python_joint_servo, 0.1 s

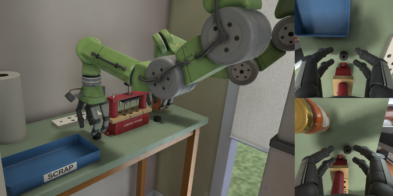R joints -17 -13 42 79 128 137 -34, 443 -84 879, 1 0 -100, -100 1 -1, 47, tips 18 -32 146, 18 31 147, -18 31 147, -18 -31 146. L joints 4 -21 61 59 138 122 -46, 464 222 859, 0 0 -100, 100 -1 0, 54, tips 18 35 147, 18 -34 147, -18 -34 147, -18 34 146. Torso joints 778. Base. Camera -201 660 1246, 65 -68 -33, -71 -70 6
right.servo_j([-0.305, -0.228, 0.736, 1.377, 2.235, 2.393, -0.586])
right.gripper.move(0.047)
right.move_thumb(0.018, -0.032, 0.146)
right.move_index(0.018, 0.031, 0.147)
right.move_middle(-0.018, 0.031, 0.147)
right.move_ring(-0.018, -0.031, 0.146)
left.servo_j([0.063, -0.364, 1.061, 1.024, 2.409, 2.128, -0.809])
left.gripper.move(0.054)
left.move_thumb(0.018, 0.035, 0.147)
left.move_index(0.018, -0.034, 0.147)
left.move_middle(-0.018, -0.034, 0.147)
left.move_ring(-0.018, 0.034, 0.146)
torso.move(0.778)
base.move(0.000, 0.000, 0.000)

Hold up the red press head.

right.servo_j([-0.324, -0.209, 0.885, 1.294, 2.096, 2.575, -0.706])
right.gripper.move(0.049)
right.move_index(0.018, 0.033, 0.147)
right.move_middle(-0.018, 0.032, 0.147)
right.move_ring(-0.018, -0.032, 0.146)
left.servo_j([0.063, -0.384, 1.133, 1.024, 2.356, 2.215, -0.862])
left.gripper.move(0.078)
left.move_thumb(0.018, 0.047, 0.147)
left.move_index(0.018, -0.047, 0.147)
left.move_middle(-0.018, -0.047, 0.147)
left.move_ring(-0.018, 0.047, 0.146)
